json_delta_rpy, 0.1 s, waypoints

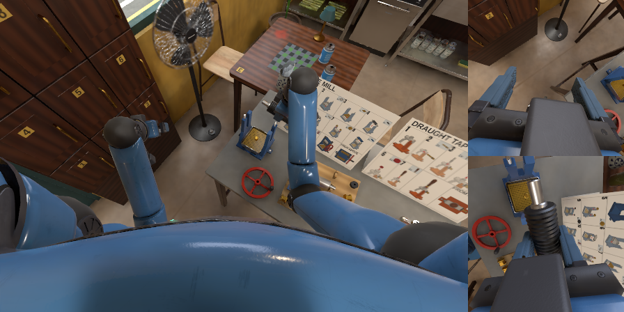R 570 -138 1100, 29 4 -96, 84 -49 23, 43. L 446 313 1124, 55 15 -82, 26 -97 0, 94. Base. Camera 94 3 1708, 43 3 -90, 7 -100 0

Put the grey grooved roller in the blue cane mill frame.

{"right": {"position": {"x": 17.8, "y": 45.0, "z": 30.5}, "rotation": {"roll": -0.7, "pitch": 0.8, "yaw": 0.4}, "grip": 0.35}, "left": {"position": {"x": -0.8, "y": 0.7, "z": -0.1}, "rotation": {"roll": -0.1, "pitch": -0.1, "yaw": 0.0}}, "base": {"forward": 0.0, "left": -0.1, "turn_left": 0.0}}
